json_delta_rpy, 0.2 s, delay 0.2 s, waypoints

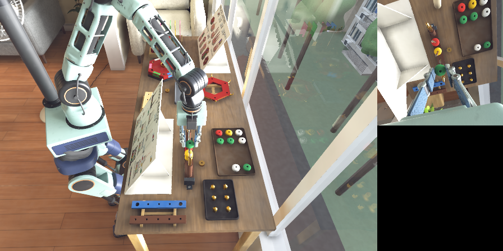R 370 -271 212, 0 0 -100, 93 -37 0, 33. Base. Camera 140 -758 921, 27 60 -75, 92 -39 2

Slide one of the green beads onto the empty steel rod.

{"arm": {"position": {"x": 0.0, "y": 0.0, "z": -30.0}, "rotation": {"roll": 0.0, "pitch": -0.6, "yaw": 0.0}, "grip": 0.14}}
